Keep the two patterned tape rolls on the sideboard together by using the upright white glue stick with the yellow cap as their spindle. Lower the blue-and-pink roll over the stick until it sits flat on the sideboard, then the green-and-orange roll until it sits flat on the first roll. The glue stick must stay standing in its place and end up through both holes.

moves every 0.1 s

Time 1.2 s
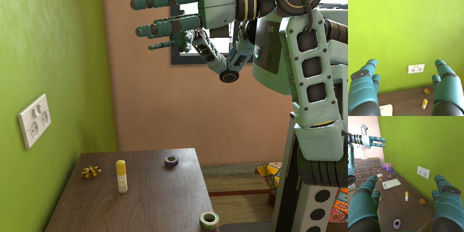C523 R497531476457507410410500543112t519434631i519566631m481566631r481434631e567575564 L492505365402513513512498599111t519566631i519434631m481434631r481566631e573569355

R501500501 L501499501t500499500i500501500m500501500r500499500
L501503505500500499500t500488500i500512500m500512500r500488500
L499510511499501498500
R501499500 L496520522498503495500t500489500i500511500m500511500r500489500
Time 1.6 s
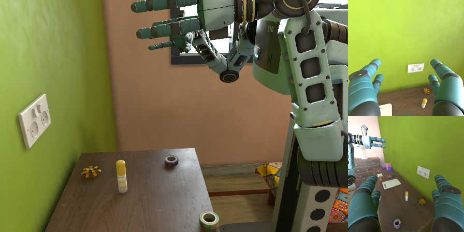C523 R497531476457507410410500543112t519434631i519566631m481566631r481434631e567575564 L492507367402515513513499599096t519555631i519444631m481444631r481556631e574569355

L492530533497504493500t500489500i500511500m500511500r500489500
L490538541496505490500t500489500i500511500m500511500r500489500
L489544547496506488500t500490500i500511500m500511500r500489500
L489546549495507487500t500496500i500507500m500507500r500493500
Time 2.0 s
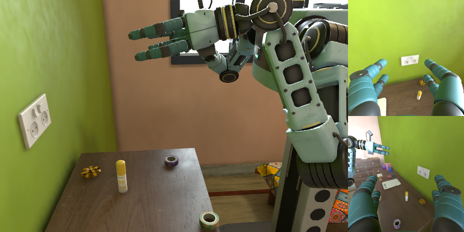C523 R497531476457507410410500543112t519434631i519566631m481566631r481434631e566575564 L489518378404524516517501599075t519545631i519454631m481454631r481546631e575571357

L491547550495508486500t500485499i500524498m500524498r500476498
L494547551494509485500t500495500i500507500m500507500r500493500
L497548551494509484500t500483498i500524496m500524496r500476496
L500549551494509484500t500506500i500491500m500491500r500509500
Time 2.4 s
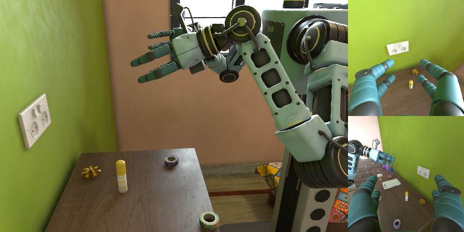C523 R497531476457507410410500543112t519434631i519566631m481566631r481434631e566575564 L486534395411540522526504597050t519535631i519468631m481468631r481532631e575571357

L503549550495508484500
L505549549495508485500
L507549549495508485500
L509550548494508485500
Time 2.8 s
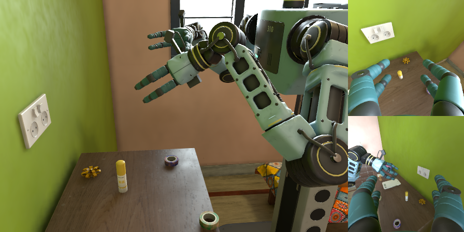C523 R497531476457507410410500543112t519434631i519566631m481566631r481434631e566575564 L487552413423558527536504593066t519541631i519459631m481459631r481541631e571572358

L511551548495508485500
L512552546495508485500
L513553545495508486500
L513554542495508487500
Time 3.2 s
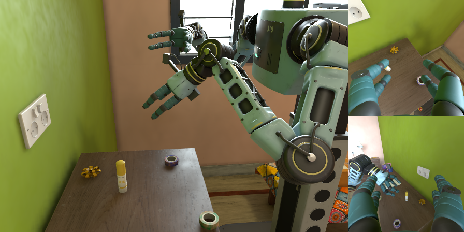C523 R497531476457507410410500543112t519434631i519566631m481566631r481434631e566575564 L491570428436571529544503590066t519541631i519459631m481459631r481541631e567575364

L513555541496507487500
L513557538496507488500e498511518
L512559535496506488500
L510560529497505491500
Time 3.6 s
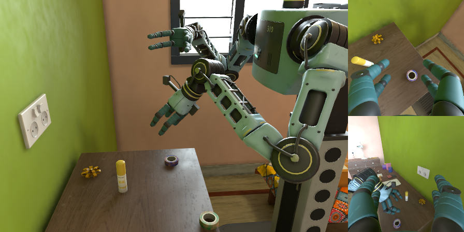C523 R497531476457507410410500543112t519434631i519566631m481566631r481434631e566575564 L495589441448580529551501586066t519541631i519459631m481459631r481541631e566579371

L508559522498504493500
L506552515
L504542508
L503527503
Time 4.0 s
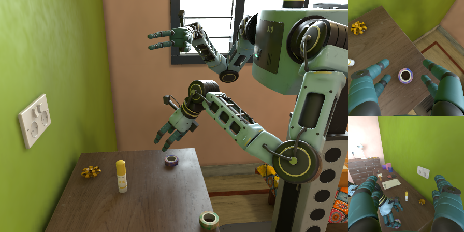C523 R497531476457507410410500543112t519434631i519566631m481566631r481434631e566575564 L496606446453583529553500585066t519541631i519459631m481459631r481541631e570582374

L502514500500500500500
L501506500
hold
hold
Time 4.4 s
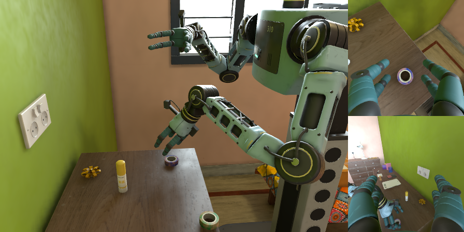C523 R497531476457507410410500543112t519434631i519566631m481566631r481434631e566575564 L497608446453583529553500585066t519541631i519459631m481459631r481541631e571583374

hold
L501499499
hold
L501498499
L502498499
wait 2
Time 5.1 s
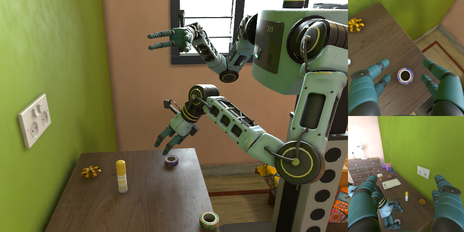C523 R497531476457507410410500543112t519434631i519566631m481566631r481434631e566575564 L497608446453583529553500585066t519541631i519459631m481459631r481541631e571583374

hold
L500510499
L499521498
L499530498e506500498
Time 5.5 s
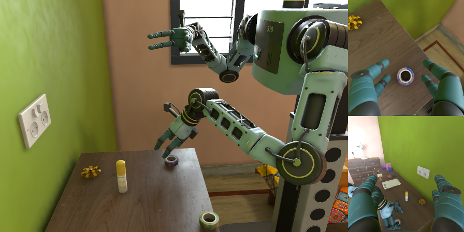C523 R497531476457507410410500543112t519434631i519566631m481566631r481434631e566575564 L497611446453583529553500585066t519541631i519459631m481459631r481541631e572583374

L499532499
L500527499
L501520500
L501511500
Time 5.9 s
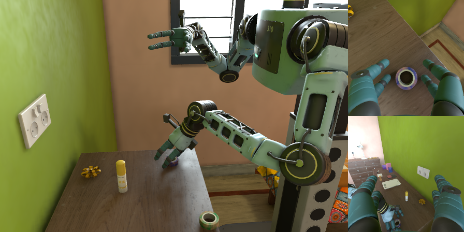C523 R497531476457507410410500543112t519434631i519566631m481566631r481434631e567575564 L496620445453583529553500585066t519541631i519459631m481459631r481541631e574583374

hold
hold
hold
Lt500494500i500506500m500506500r500494500
Lt500488500i500512500m500512500r500488500
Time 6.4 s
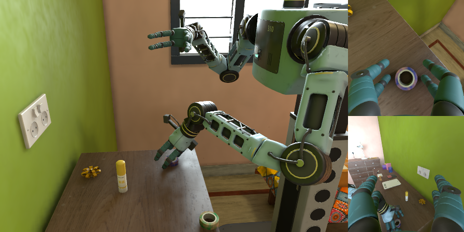C523 R497531476457507410410500543112t519434631i519566631m481566631r481434631e566575564 L496621445453583530553500585066t519541631i519459631m481458631r481541631e574583374

Lt500488500i500512500
Lt500495500i500510500m500512500r500488500
L501503499t500496500i500505500m500505500r500495500
Lt500497500i500503500m500505500r500495500
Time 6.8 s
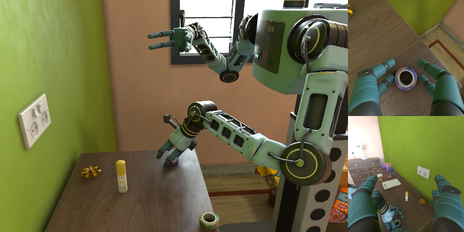C523 R497531476457507410410500543112t519434631i519566631m481566631r481434631e566575564 L496620445453583529553500585042t519530631i519471631m481466631r481535631e574583374

Lm500505500r500495500
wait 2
Lm500505500
hold
Li500501500m500501500r500499500
Lt500495499i500508498m500508499r500492499
Lt500488497i500518495m500518496r500482497
Lt500483494i500526490m500528492r500472492
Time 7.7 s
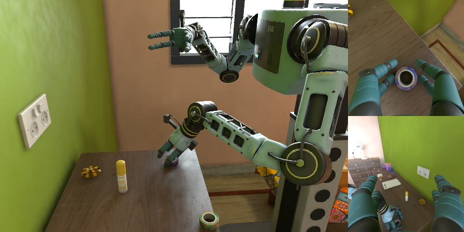C523 R497531476457507410410500543112t519434631i519566631m481566631r481434631e566575564 L496620445453583529553500585029t519523630i519478630m481470631r481532631e574583374

Lt500504501i500494501m500503501r500495501
L500501499r500495501
L500495498
L499488498i500491502r500494501
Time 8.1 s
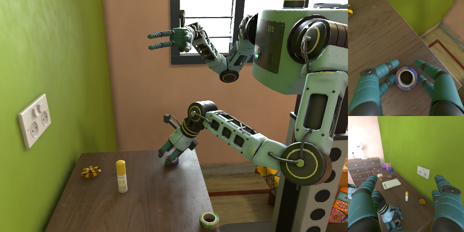C523 R497531476457507410410500543112t519434631i519566631m481566631r481434631e566575564 L496620445453583529553500585033t519526631i519476630m481471631r481531631e574583374

L496475495500498500500t500502500m500503500
L492464490500496500500r500494500
L485456482500492500500m500505499r500494499
L477454475500489500500m500506499
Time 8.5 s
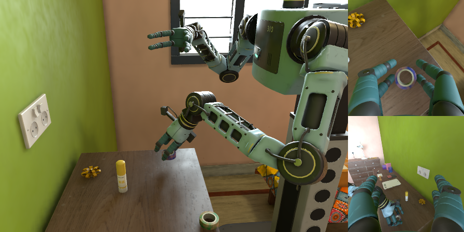C523 R497531476457507410410500543112t519434631i519566631m481566631r481434631e566575564 L494611443452583528550500587038t519527631i519473631m481469632r481529632e571582373

R501500500 L469457468500486501500r500493498e477490497
L465462463500485500500m500507499
L461469458500485500500m500508499
L460475456500485500500r500493498
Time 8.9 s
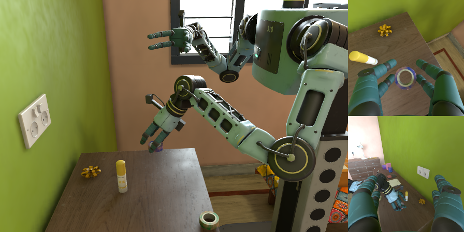C523 R497531476457507410410500543112t519434631i519566631m481566631r481434631e567575564 L482598431449583520536500593038t519527631i519473631m481469632r481529632e564579372

L458482454500485501500m500509498
L459487455499486501500m500509498
L462493458499489501500m500510498r500492498
L466497463499492500500m500510498
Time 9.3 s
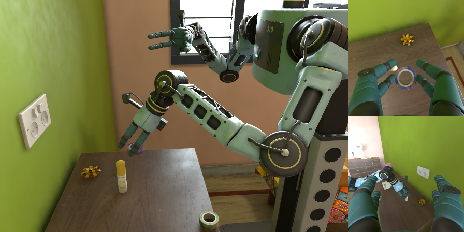C523 R497531476457507410410500543112t519434631i519566631m481566631r481434631e567575564 L469593417446583512521500598038t519527631i519473631m481470632r481529631e558576372

L473500470
L481501478m500510498r500491498
L490501487m500511497
Lr500490498
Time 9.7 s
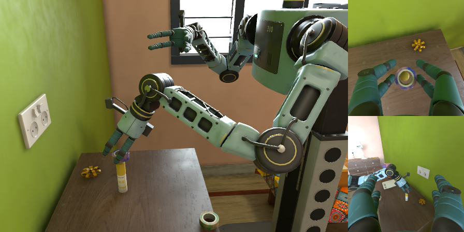C523 R497531476457507410410500543112t519434631i519566631m481566631r481434631e567575564 L461594408446584509517500599038t519527631i519473631m481470631r481529631e555573372

L499500498500500501500m500512497
Lr500489498
hold
hold
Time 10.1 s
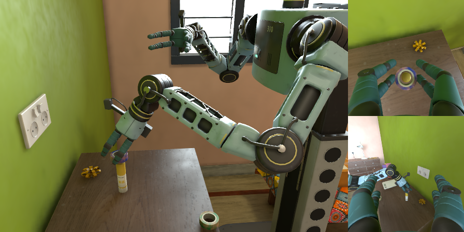C523 R497531476457507410410500543112t519434631i519566631m481566631r481434631e567575564 L460594408446583509517500599038t519527631i519473631m481471631r481529631e555573371

L501499500m500512497r500488497
hold
L501499501m500513497r500487497
hold
hold
Lm500514497r500486497
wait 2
L502501500m500515497
L503502500r500485497
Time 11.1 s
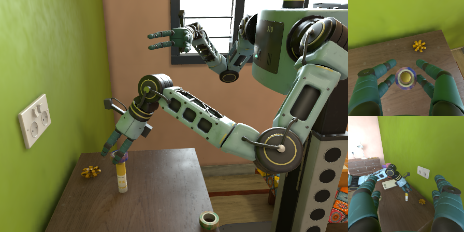C523 R497531476457507410410500543112t519434631i519566631m481566631r481434631e567575564 L460594408446583509517500599038t519527631i519473631m481471631r481529631e555573372

L503504500
L502506500r500484497
L501509500m500516497
L501512500
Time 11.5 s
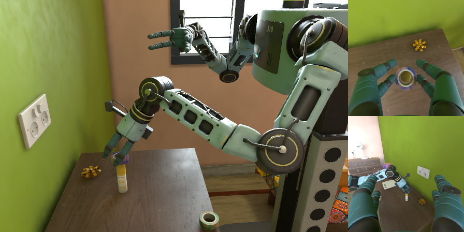C523 R497531476457507410410500543112t519434631i519566631m481566631r481434631e567575564 L461596408445583509517500599038t519527631i519473631m481471631r481529631e556574372

L501516500r500484497e504502499
L502520500e505502499
L501525500m500517496r500483496
L501528500
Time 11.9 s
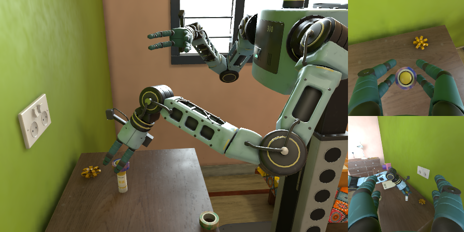C523 R497531476457507410410500543112t519434631i519566631m481566631r481434631e567575564 L461602408446583509517500599038t519527631i519473631m481471632r481529632e558575371

L501531500m500518496
L501532500
L502532500r500482495
L502531500m500518495
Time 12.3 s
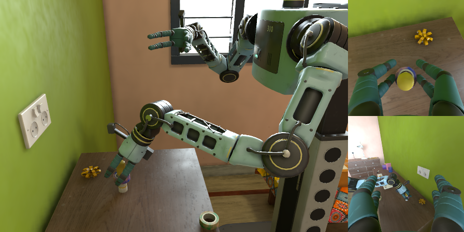C523 R497531476457507410410500543112t519434631i519566631m481566631r481434631e567575564 L461611408446583509517500599038t519527631i519473631m481471632r481529632e560577373

L501526500
L501520500m500519495
L501512500r500481495
L501507499
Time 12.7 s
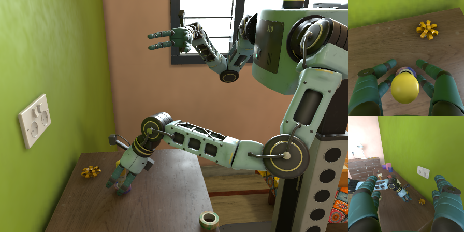C523 R497531476457507410410500543112t519434631i519566631m481566631r481434631e567575564 L461620408446583509517500599038t519527631i519473631m481471632r481529631e562579374

hold
Lm500520494
Lr500481494
Lr500480494
hold
Lm500520494
L501500500m500521494
Lr500479494
hold
